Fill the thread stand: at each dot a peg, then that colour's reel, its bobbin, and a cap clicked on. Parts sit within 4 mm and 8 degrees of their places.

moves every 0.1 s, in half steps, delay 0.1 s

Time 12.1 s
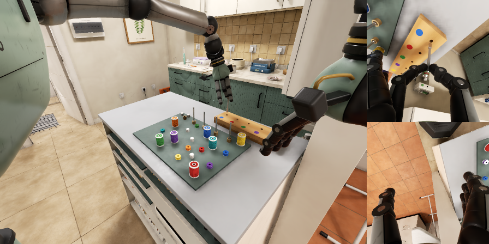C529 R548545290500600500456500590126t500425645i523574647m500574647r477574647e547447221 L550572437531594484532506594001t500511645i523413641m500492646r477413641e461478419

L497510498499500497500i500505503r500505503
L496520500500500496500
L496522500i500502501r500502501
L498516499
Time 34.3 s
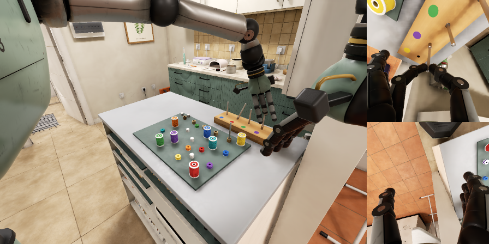C529 R548545290500600500456500590126t500425645i523574647m500574647r477574647e547447221 L579577401531594484532505594001t500511645i523422645m500492646r477413641e485484397

hold
L494498499
hold
L496498500
hold
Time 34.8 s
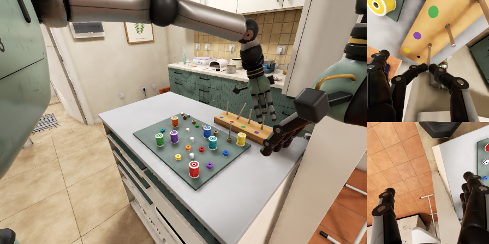C529 R548545290500600500456500590126t500425645i523574647m500574647r477574647e547447221 L579577401531594484532505594001t500511645i523422645m500492646r477413641e485484398

hold
L497508498
L497516498
L494516499
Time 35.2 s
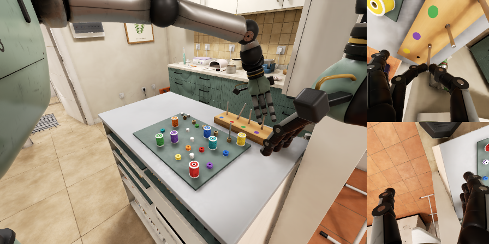C529 R548545290500600500456500590126t500425645i523574647m500574647r477574647e547447221 L579579401531594484532505594001t500511645i523422645m500492646r477413641e485485397

L496512500t500493497m500509496
L496508500t500498499m500503499
L496504500t500501500m500499500
hold
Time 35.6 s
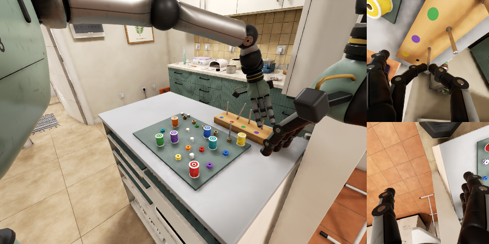C529 R548545290500600500456500590126t500425645i523574647m500574647r477574647e547447221 L579581401531594484532505594001t500511645i523422645m500491647r477413641e485487397

Lt500501500
Lt500501500m500500499
L497498498t500503500m500497500
Lt500507500i500492496m500493500r500495497
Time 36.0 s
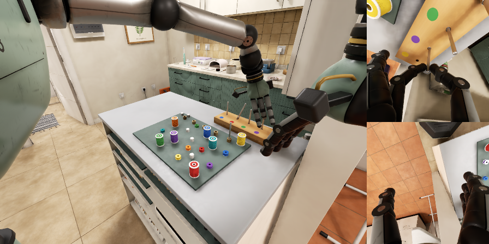C529 R548545290500600500456500590126t500425645i523574647m500574647r477574647e547447221 L579581401531594484532505594004t500512645i523422645m500490647r477413641e485487397

L497494498i500486492r500492494
L495480497t500504500i500486492
L490464497i500487492r500492494
L473456494i500490493r500491493
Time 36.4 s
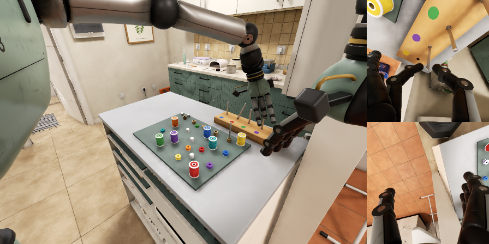C529 R548545290500600500456500590126t500425645i523574647m500574647r477574647e547447221 L579580401531594484532505594016t500518645i523411639m500484647r477407637e485486397

L451458486503500499500i500492494r500493494
L422474476i500493494e434468568
L401490468503500499500i500495496r500498498e422474568
L393500466r500497497
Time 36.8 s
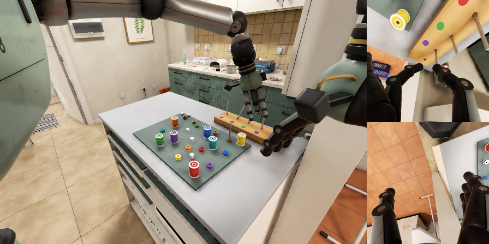C529 R548545290500600500456500590126t500425645i523574647m500574647r477574647e547447221 L570572398532594486532503595017t500518645i523401632m500483647r477400631e475479409

L398502465503500499500
L409508469
L429512475r500496496
L453518482502502501500r500497497
